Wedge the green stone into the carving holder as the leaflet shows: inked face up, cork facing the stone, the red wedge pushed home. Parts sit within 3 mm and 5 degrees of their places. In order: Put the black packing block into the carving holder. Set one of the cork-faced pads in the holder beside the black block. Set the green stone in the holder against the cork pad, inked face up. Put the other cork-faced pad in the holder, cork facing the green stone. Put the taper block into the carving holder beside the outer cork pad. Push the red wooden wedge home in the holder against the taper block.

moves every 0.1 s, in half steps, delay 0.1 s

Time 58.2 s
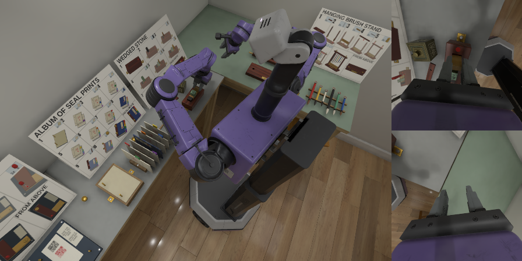C561 R545697482475588539483456588044e642658457 L512722439492600504587510451024e476647366

L492526496493500486500
L494524496
L496520495
hold
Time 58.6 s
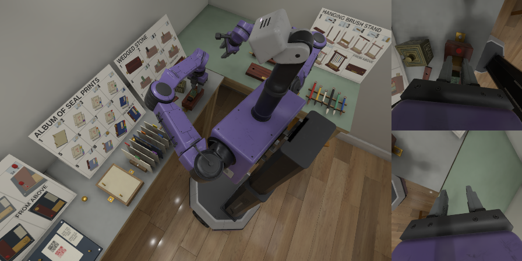C561 R545697482475588539483456588044e642659457 L511727438500600500587500451024e474651366

L499504498500500500500
hold
hold
L499504498500500500520
hold
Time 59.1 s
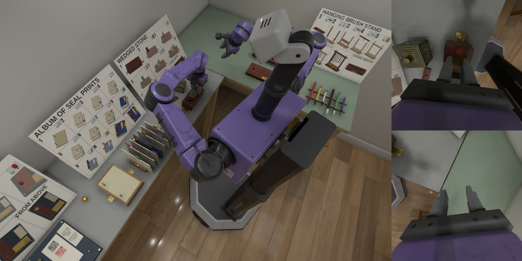C561 R545697482475588539483456588044e642659457 L510727438500600500587500451024e474651365

hold
hold
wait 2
L500472500
L497442497
